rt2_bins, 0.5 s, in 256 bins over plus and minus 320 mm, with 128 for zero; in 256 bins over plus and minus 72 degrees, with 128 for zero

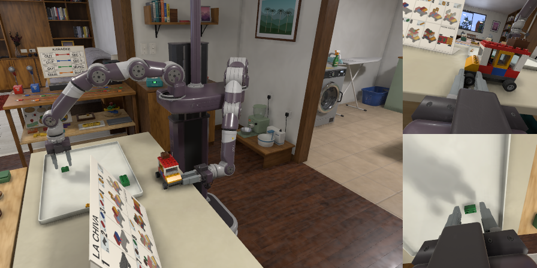R -2 -717 51, 0 1 -100, 2 -100 -1, 45. L 325 -260 22, -1 -100 1, -100 1 -1, 27. Base. Camera 1192 -638 662, -80 43 -41, 47 88 1

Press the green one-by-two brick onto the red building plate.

0 121 129 117 128 128 128 132 128 128 128 128 128 128 255 128 128 128
